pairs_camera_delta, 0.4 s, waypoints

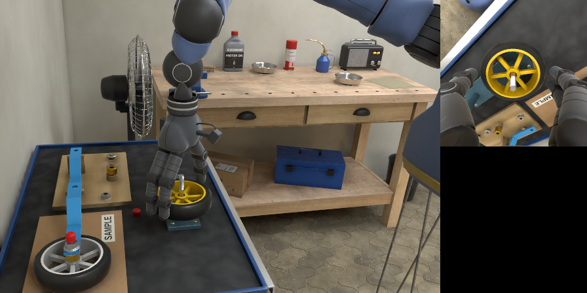R -84 93 930, -5 91 40, -48 33 -81, 142, tips 0 -83 176, 15 81 178, -15 82 178. Camera 531, 5 -92 -40

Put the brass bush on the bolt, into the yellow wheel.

position x=+1 y=-16 z=-6 rotation rx=+0.0 ry=+0.0 rz=-0.1 thumb thumb_x=+0 thumb_y=+0 thumb_z=+0 index index_x=+0 index_y=+0 index_z=+0 middle middle_x=+0 middle_y=+0 middle_z=+0
